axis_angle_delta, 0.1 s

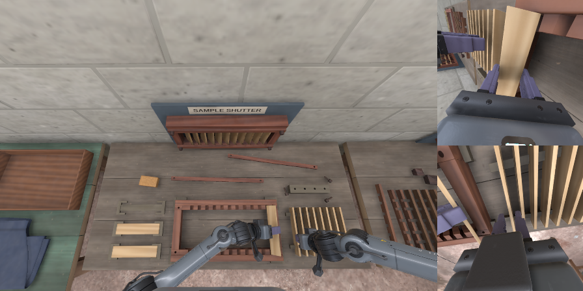R 120 -356 89, 0 0 -100, 0 -100 0, 23. L 153 -242 67, 2 -77 -64, 1 64 -77, 45. Base. Head 0 69. Camera 216 0 943, 36 0 -93, 0 -100 0

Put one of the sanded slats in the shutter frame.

right position: -0.1 0.0 0.0
left position: 0.1 0.4 -0.7; rotation: 0.00 1.00 0.00 1.0; gripper: 3.5
base: 0.0 0.0 0.0
